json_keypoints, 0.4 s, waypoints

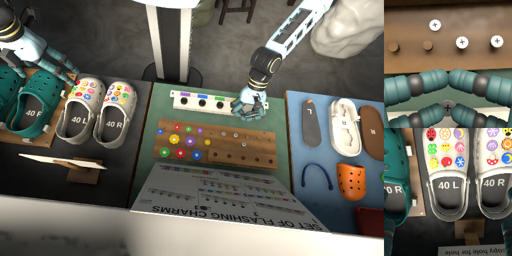R 465 -210 240, 0 0 -100, 0 100 0, 112, tips 19 -66 131, 19 66 131, -19 66 131, -19 -66 131. L 417 377 50, 50 0 -87, 0 -100 -1, 0, tips 19 7 108, 19 -7 108, -19 -11 109, -19 11 109. Base. Camera 735 189 710, -36 1 -93, -15 99 6
{"right": {"points": [465.6, -210.3, 359.6, 465.3, -276.2, 239.7, 465.3, -144.5, 239.6], "thumb": [18.6, -65.9, 131.2], "index": [18.6, 65.7, 131.2], "middle": [-18.6, 65.7, 131.2], "ring": [-18.6, -65.7, 131.2]}, "left": {"points": [356.7, 376.1, 154.3, 416.5, 366.5, 50.2, 416.6, 386.5, 50.4], "thumb": [18.6, 6.9, 108.5], "index": [18.6, -7.0, 108.1], "middle": [-18.6, -11.0, 108.9], "ring": [-18.6, 10.7, 108.8]}, "base": [0.0, 0.0, 0.000]}

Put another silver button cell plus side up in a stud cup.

{"right": {"points": [465.8, -210.2, 359.5, 465.6, -276.1, 239.5, 465.6, -144.4, 239.5]}, "left": {"points": [324.2, 354.8, 148.9, 384.6, 350.0, 44.9, 383.0, 369.9, 44.9], "thumb": [18.6, 7.0, 108.0], "index": [18.6, -6.5, 107.6], "middle": [-18.6, -8.6, 107.7], "ring": [-18.6, 8.3, 107.7]}, "base": [0.0, -0.1, 0.000]}
